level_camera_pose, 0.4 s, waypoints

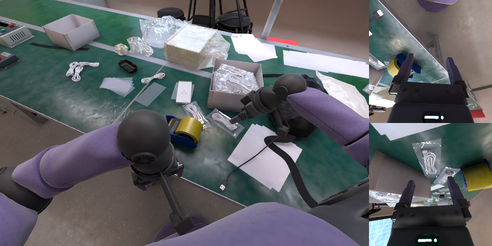R 184 409 327, -30 91 29, -70 0 -72, 68. L -49 347 100, 0 100 0, -93 0 -36, 68. Camera 1249, 0 82 58, 100 0 0
R546602332470591529430500428068 L488587275500600500407500464068

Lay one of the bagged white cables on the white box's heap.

R540621338470590530430500429068
